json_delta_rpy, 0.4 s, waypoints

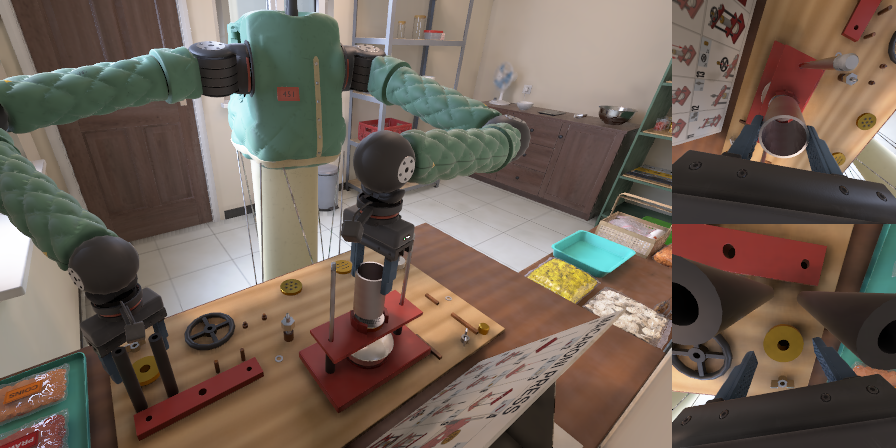R 703 -473 53, 0 0 -100, 57 -82 0, 75. L 803 -71 208, 0 -1 -100, -92 -40 0, 55. Base. Camera 1212 -306 571, -81 33 -49, 36 93 3

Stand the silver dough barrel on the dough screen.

{"right": {"position": {"x": 0.6, "y": 1.2, "z": 1.0}}, "left": {"position": {"x": 0.2, "y": 1.8, "z": 0.2}, "grip": 0.41}}
